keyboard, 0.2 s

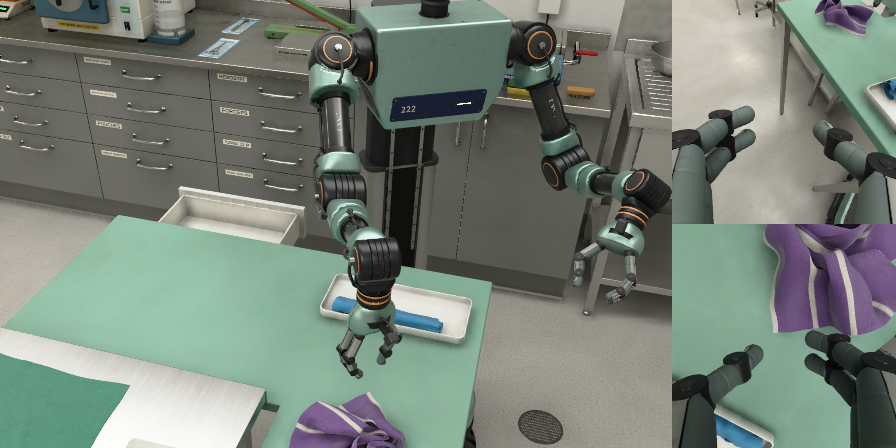R 70 929 955, -2 100 0, -89 -2 -46, 37, tips 0 -27 145, 12 27 147, -12 26 147. L 530 882 1123, -51 61 -60, -77 0 64, 51, tips 0 35 146, 12 -34 147, -12 -34 147. Base. Camera 1884, 1 55 84, 100 -1 0

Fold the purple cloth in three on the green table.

R> a3 f16 s7 q1 x1 L> x1
